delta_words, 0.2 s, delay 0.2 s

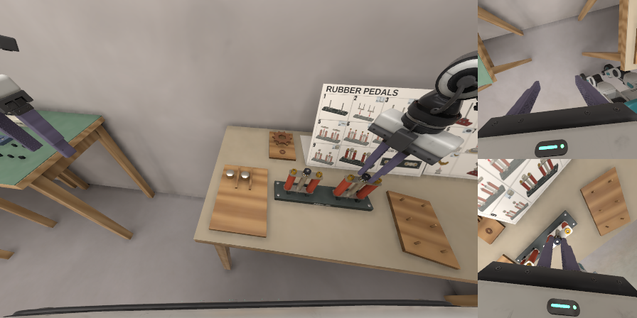R 358 356 261, 0 100 0, 50 0 -86, 19. L -459 271 278, 0 100 0, 98 0 -20, 92. Base. Head -1 48. Camera 500, 0 75 67, 100 0 0

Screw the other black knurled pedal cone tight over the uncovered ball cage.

R right 1 down 3 cw 51 close 19 L right 0
